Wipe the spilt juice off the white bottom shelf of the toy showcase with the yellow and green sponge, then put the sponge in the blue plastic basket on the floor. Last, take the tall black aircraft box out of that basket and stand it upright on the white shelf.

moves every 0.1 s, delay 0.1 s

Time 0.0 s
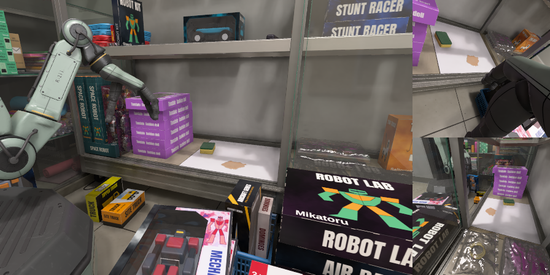C517 R438537435500600500592500539115t519487648i527625649m505626650r484626645e382548375

hold
Rm500498500
Ri497500500m500477498r500488501
Ri495500500m501448482r500451492
Ri493500499m502436455r502430465
Rm502454450r503441438
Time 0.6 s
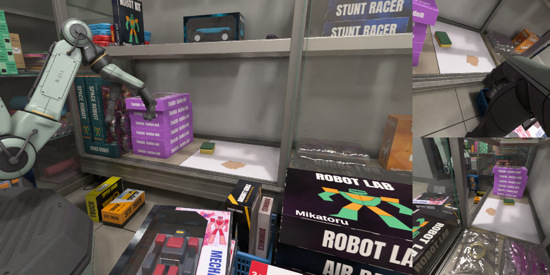C517 R438537434500600500592500539099t519487648i523624649m506585639r483591643e382548375

Rm502481465r504473445
hold
Rm500498492r500500491
Rm500499494
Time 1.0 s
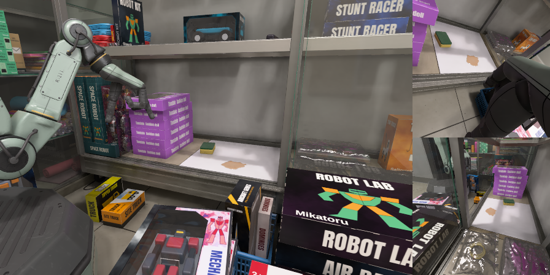C517 R438537435500600500592500539081t520487647i520621650m508553595r487548581e382548375

R500502500m500500496
R500508500e500508500
R500516500e501517501
R500522500e500522500
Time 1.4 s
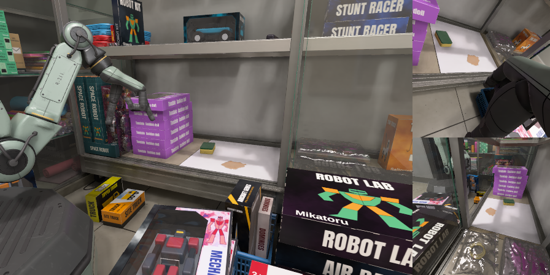C517 R438540435500600500592500539081t520487647i520621650m508552590r487548580e382549375

R500525500e497522496
R500525500e497521496
R500521500e499520499
R500519500e500520500
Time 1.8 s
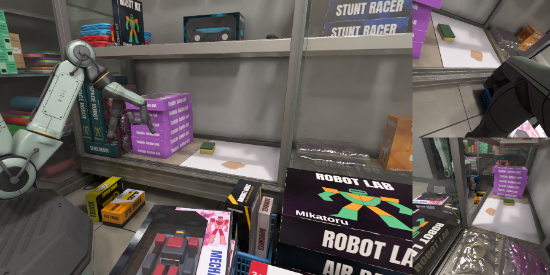C517 R438551435500600500592500539081t520487647i520621650m508553590r487548580e381559374

R500519500e500520500
R500520500e500520500
R500519500e500520501
R500515500e503519504
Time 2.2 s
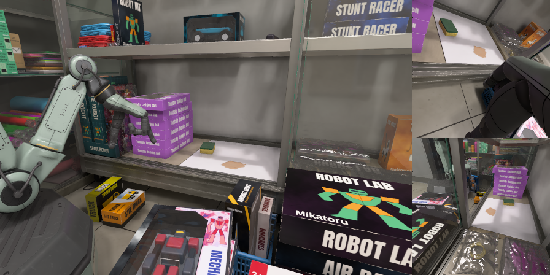C517 R438560435500600500592500539081t520487647i520621650m508553590r487548580e381568374

R500508500e504515506
hold
hold
hold
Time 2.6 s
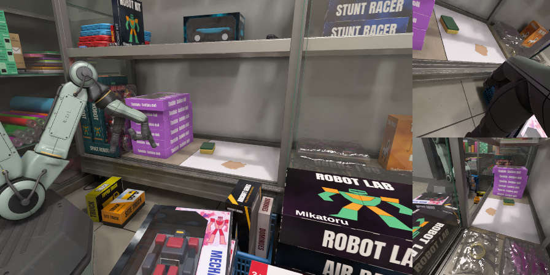C517 R438563435500600500592500539081t520487647i520621650m508553590r487548580e382574376

hold
R500501500
R505501504501501500500t500503501i500497500
R513500511504503501500t500507501i500494500
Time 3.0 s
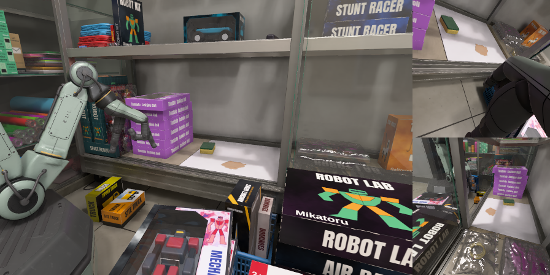C517 R438563435500600500592500539081t520487647i520620650m508553590r487548580e382574375

R522499520506505502500t500510501i500492500
R530498527508506503500t500510500
R536498531510507503500t500504500i500500499
R538498532511508502500t500504500i500499500
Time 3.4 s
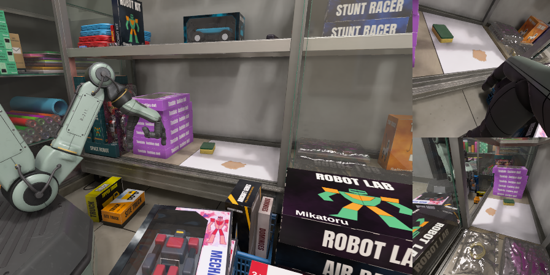C517 R449562445497599510595500531064t520499649i520611650m508553590r487548580e388572381

R537498532511508502500t500506501i500494501m500500499r500500499
R537498533511508502500t500501500i500499500m500500499r499500500
R537499533511508502500t500503500i500498500r499500500
R537499533511508503500t500509500i500492500m500500497r500501498
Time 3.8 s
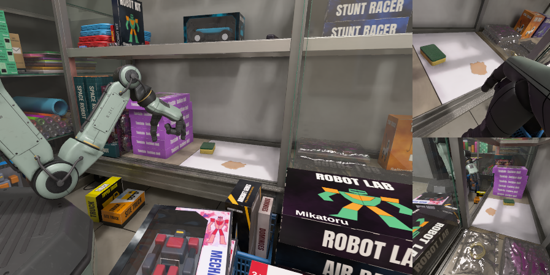C517 R466562460494596526598500520060t520502649i520609651m508553589r486548579e398568389

R536500534511508502500t500501500i499500500m500500501r501500500
R535502536511508502500t500497500i500504500
R532506538510507502500i500507499m500500502
R529510539509506501500
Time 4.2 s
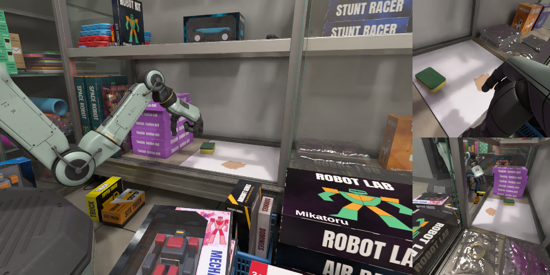C517 R482562477493591541600503509058t520503649i520609651m508553590r487548579e406563396

R525514540508505501500
R521517542506505501500
R518520543505505500500
R517521543505504500500
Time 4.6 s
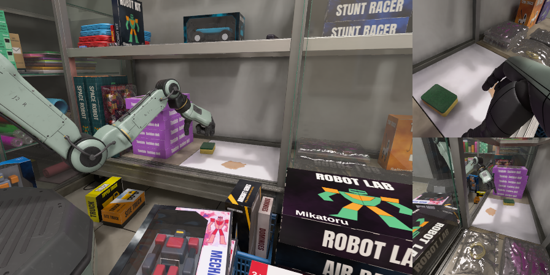C517 R492568495494586550600506502061t520502649i520611650m508553590r487548579e412557404

R515522541505503500500
R513521539505503500500
R511518533504503500500
R508513525
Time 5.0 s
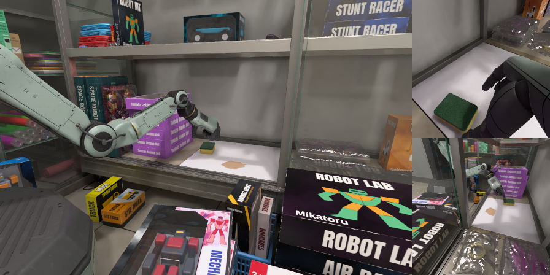C517 R499578513495583556600508498061t520502649i520611650m508553590r487548579e416550413

R505508516502501499500
hold
hold
hold
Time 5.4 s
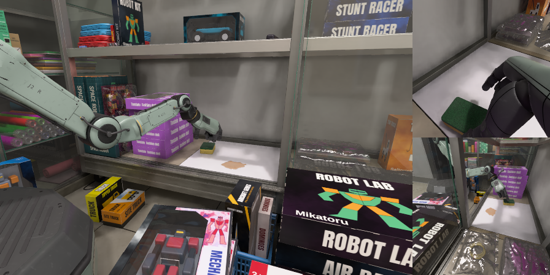C517 R501580519496582558600507497061t520502649i520611650m508553590r487548579e419545417

R499510503t500502499i500496500
R499520505t500503499
R500524505t499500500i500498500
R500523505t500502500i500499500
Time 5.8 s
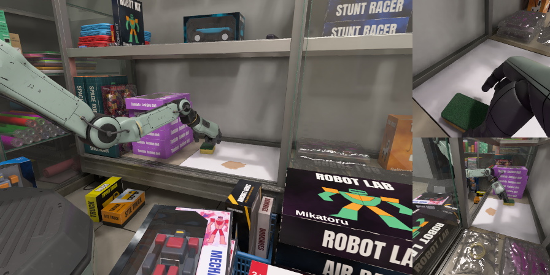C517 R501586520496582558600507497057t520504648i520608650m508553590r487548579e418545417

R499522505
R499518505t500502500
R500510503
hold
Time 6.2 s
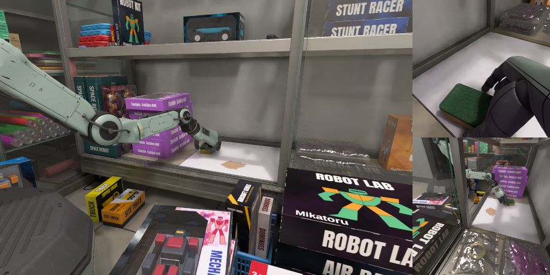C517 R501595522496582558600507497055t520506649i520607650m508553590r487548579e419543419

hold
Rt500502500i500497500
Rt500506500i500493500
Rt500509500i500491500
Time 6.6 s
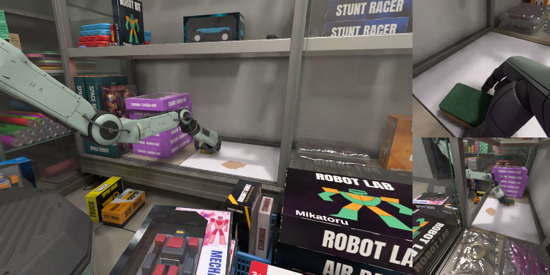C517 R501595522496582558600507497054t520506649i520605650m508553590r487548579e419543419

Rt500510500i500490500
Rt500511500i500489500
Rt500509500i500495500
Rt500503500i500495500
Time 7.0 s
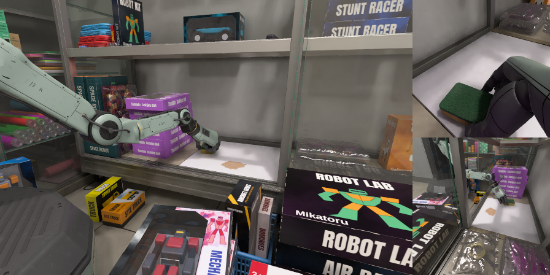C517 R501595522496582558600507497038t520517649i520594650m508553590r487548579e419543419

Rt500503500i500495500
Rt500504500
Ri500496500
Rt500501500i500499500
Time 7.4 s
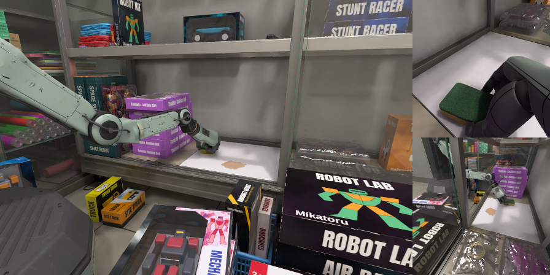C517 R501595522496582558600507497036t519518649i519593650m508553590r487548579e419543419

Rt501516498i502484498m500500498r500500499
Rt502531493i504469493m500499496r500500496
Rt503539489i505461488
Rt503529492i504472491m500500496r500500496
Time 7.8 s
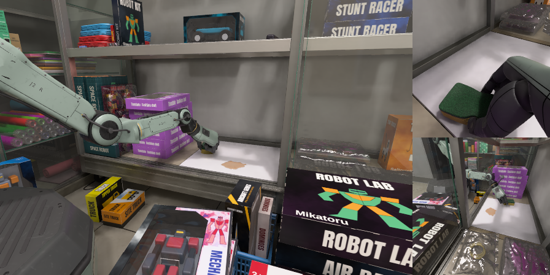C517 R501595522496582558600507497016t520531647i521580648m508552587r487548577e419543419

Rt502516496i503484496m500500496r500500497
Rt501507499i501493499m500500496r500500497
Rt501504500i500496500m500500496r500500497
Rt501504500i500496500m500500496r500501497
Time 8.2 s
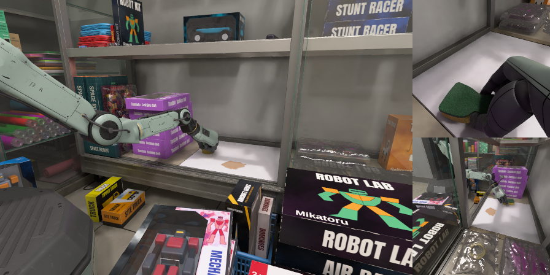C517 R501595522496582558600507497011t519534647i521577649m508552582r487548573e419543419

Rt500504500i500496500m500500496r500501497
Rt500504500i500496500m500501498
Rt501504499m500501501r499501500
Rt501505499i501494499m500501503r499501502
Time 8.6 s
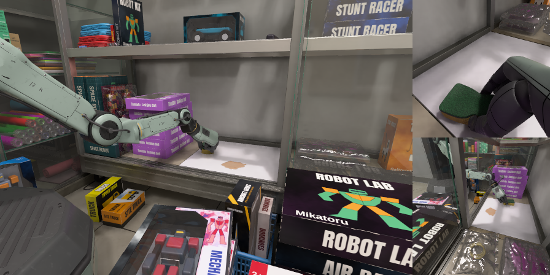C517 R501595522496582558600507497019t519529649i520582651m508552578r487549569e419543419

Ri501494499m500500504r500500504
R503498492499499500500t501505500i501495499m500500504r500499504
R508493481499498500500t500505500m500500504r500499504
R514492469499496500500m500500504
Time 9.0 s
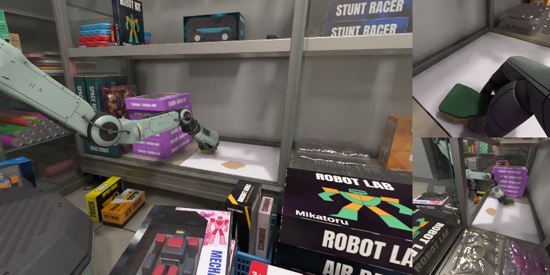C517 R502595519496582557600507498022t519527649i520583651m508553582r486549574e419544418

R518494460499495500500m500500503r500500502
R520499454499494501500m500500502r500500502
R521503453499494501500t501506499m500500502
R522507456499494500500
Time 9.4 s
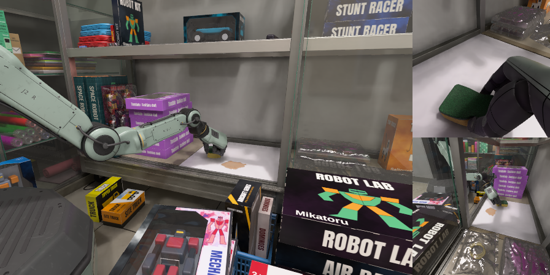C517 R509593501491583555600507505023t519526650i520584651m508552586r486549577e421550408

R523511460499496500500r500500501
R527509469499498500500
R532505479i500494499
R534503485m500500501
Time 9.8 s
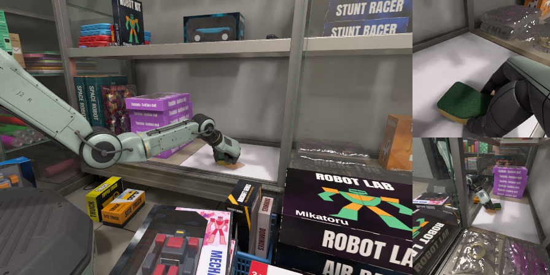C517 R521596486488584554599507511024t520525650i520583651m508552587r486549578e426552399

R534502486
R534501486
R534501486
R528501483
